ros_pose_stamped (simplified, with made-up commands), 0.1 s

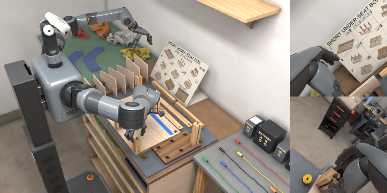R 304 -301 136, 1 -1 -100, -100 -5 -1, 46, tips 17 15 123, 26 78 125, 6 78 125, -13 40 67. L 694 268 289, 0 1 -100, -100 10 0, 96, tips 17 13 122, 29 -106 123, 6 -107 125, -18 -107 121. Base. Camera -204 -1165 1196, 42 66 -62, 84 -54 1
right_pose: {position: {x: 0.3040, y: -0.3010, z: 0.1360}, orientation: {x: -0.726, y: 0.688, z: -0.007, w: 0.002}}
right_gripper: {position: 0.0464}
right_thumb: {thumb_x: 0.0171, thumb_y: 0.0150, thumb_z: 0.1233}
right_index: {index_x: 0.0264, index_y: 0.0778, index_z: 0.1246}
right_middle: {middle_x: 0.0056, middle_y: 0.0782, middle_z: 0.1246}
right_ring: {ring_x: -0.0131, ring_y: 0.0402, ring_z: 0.0667}
left_pose: {position: {x: 0.6943, y: 0.2676, z: 0.2886}, orientation: {x: -0.671, y: 0.741, z: 0.002, w: 0.001}}
left_gripper: {position: 0.0960}
left_thumb: {thumb_x: 0.0169, thumb_y: 0.0127, thumb_z: 0.1219}
left_index: {index_x: 0.0291, index_y: -0.1060, index_z: 0.1235}
left_middle: {middle_x: 0.0056, middle_y: -0.1070, middle_z: 0.1246}
left_ring: {ring_x: -0.0180, ring_y: -0.1070, ring_z: 0.1210}
base: {forward: 0.0000, left: 0.0000, turn_left: 0.000}

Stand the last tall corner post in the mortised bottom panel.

right_pose: {position: {x: 0.3166, y: -0.3065, z: 0.1622}, orientation: {x: -0.675, y: 0.738, z: -0.003, w: -0.001}}
right_thumb: {thumb_x: 0.0172, thumb_y: 0.0151, thumb_z: 0.1234}
right_index: {index_x: 0.0265, index_y: 0.0781, index_z: 0.1246}
right_middle: {middle_x: 0.0056, middle_y: 0.0786, middle_z: 0.1245}
right_ring: {ring_x: -0.0131, ring_y: 0.0403, ring_z: 0.0667}
left_pose: {position: {x: 0.6943, y: 0.2678, z: 0.2887}, orientation: {x: -0.671, y: 0.741, z: 0.002, w: 0.001}}
left_thumb: {thumb_x: 0.0169, thumb_y: 0.0127, thumb_z: 0.1220}
left_middle: {middle_x: 0.0056, middle_y: -0.1069, middle_z: 0.1246}
